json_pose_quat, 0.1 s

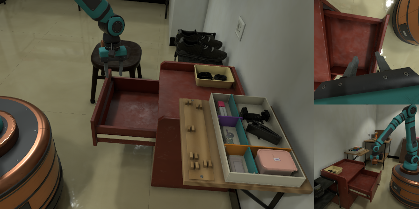R 518 317 585, 3 -7 -100, -93 -36 0, 50. Base. Camera 691 -646 1209, 3 78 -63, 100 3 8
{"arm": {"position": [0.518, 0.317, 0.585], "rotation": [0.022, 0.823, -0.566, 0.031], "gripper": 0.050}, "base": [0.000, 0.000, 0.000]}

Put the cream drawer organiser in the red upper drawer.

{"arm": {"position": [0.550, 0.304, 0.617], "rotation": [0.007, 0.738, -0.675, 0.007]}}
